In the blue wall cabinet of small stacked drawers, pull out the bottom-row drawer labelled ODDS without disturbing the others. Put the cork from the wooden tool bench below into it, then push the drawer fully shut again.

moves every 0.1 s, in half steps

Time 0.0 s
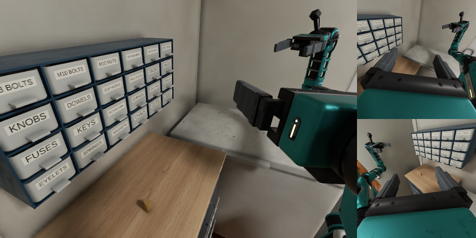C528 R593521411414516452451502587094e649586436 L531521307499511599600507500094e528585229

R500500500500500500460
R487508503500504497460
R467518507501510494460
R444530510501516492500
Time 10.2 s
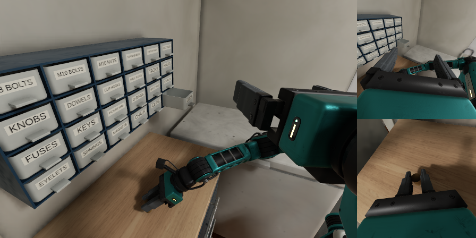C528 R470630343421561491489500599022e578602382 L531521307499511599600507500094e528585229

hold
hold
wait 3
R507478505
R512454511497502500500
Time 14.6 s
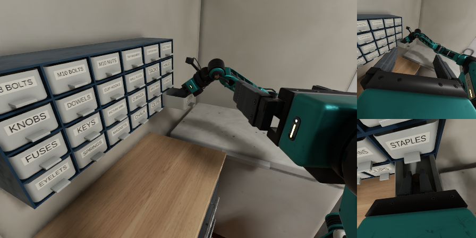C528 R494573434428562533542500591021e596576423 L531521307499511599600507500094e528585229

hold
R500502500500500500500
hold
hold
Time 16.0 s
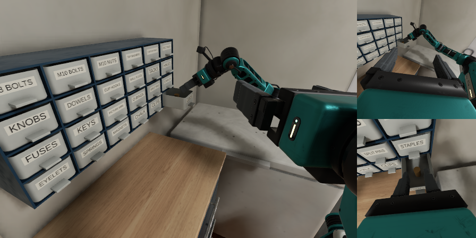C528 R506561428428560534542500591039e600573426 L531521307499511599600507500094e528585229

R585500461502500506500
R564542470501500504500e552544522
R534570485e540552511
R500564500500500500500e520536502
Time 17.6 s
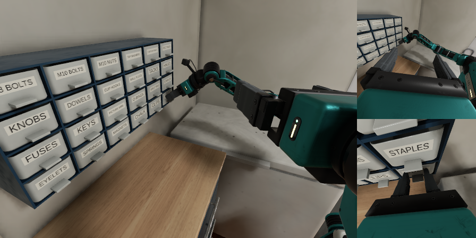C528 R489574436426558534542500591038e594577421 L532521306499511599600507500094e528585229

hold
hold
R512492495501500502540
R531484487501500502540
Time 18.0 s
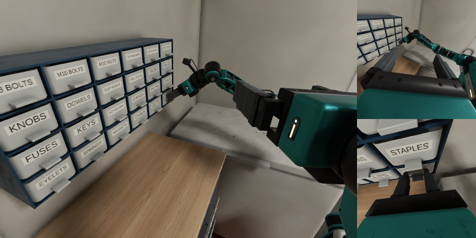C528 R490573435426557535542500591039e595577421 L531521307499511599600507500094e528585229

R555476475500500500540
R571468467500500500540
R576468466500500500540
R570470468499500498538
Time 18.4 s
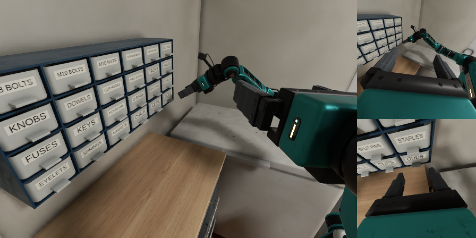C528 R505566428425557535542500591070e602578427 L531521307499511599600507500094e528585229

R555476475
R537484482
R519492492
hold
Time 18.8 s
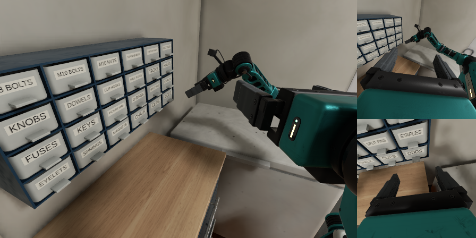C528 R512563425426557535542500591094e606577429 L531521307499511599600507500094e528585229

hold
R500500500
hold
hold
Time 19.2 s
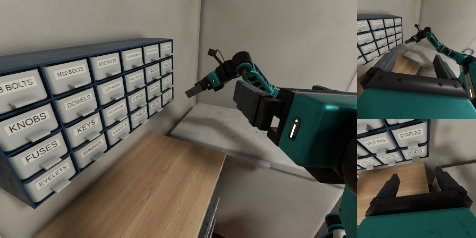C528 R512563425426558535542500591094e606577429 L531521307499511599600507500094e528585229

hold
hold
hold
hold
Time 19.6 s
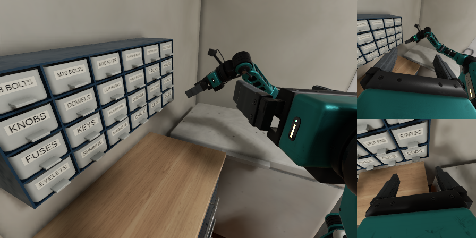C528 R512563425426558535542500591094e606577429 L531521307499511599600507500094e528585229

done
